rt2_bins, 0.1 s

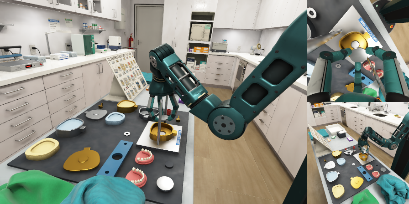R 378 -247 988, -11 5 -99, -19 98 7, 40, tips 0 -27 151, 27 16 152, -23 14 152. Base. Camera 362 345 1287, 8 -92 -38, -99 -11 5

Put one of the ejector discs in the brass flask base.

0 128 127 124 131 128 129 211 128 128 128 128 128 128 129 128 128 128 128 128
